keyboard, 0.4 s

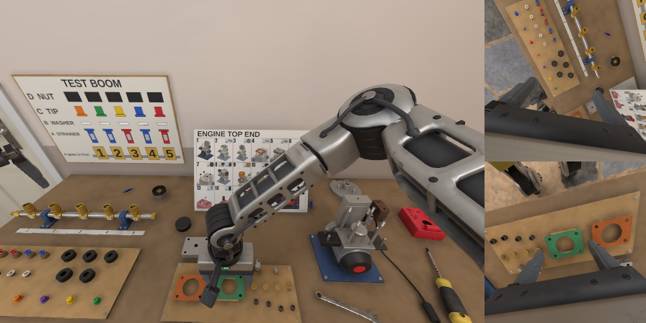R -33 485 212, 0 100 0, -100 0 1, 85. L -415 227 220, -15 96 25, 63 -10 77, 110. Base. Camera 538, 0 55 83, 100 0 0

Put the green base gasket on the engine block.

R> f11 w1
